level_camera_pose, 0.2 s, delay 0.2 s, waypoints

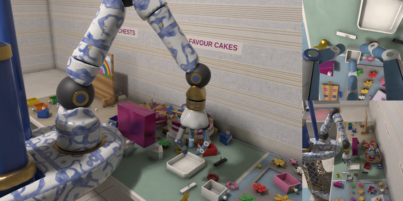R 144 462 760, 0 100 1, 91 0 42, 32, tips 0 -24 146, 21 12 147, -20 12 147. Base. Camera 1391, 1 36 93, 100 -2 0
R536615440500600501591500542032t500500500i500500500m500500500 B500500500

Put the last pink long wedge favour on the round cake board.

R542618426500600499595500532031i499499500
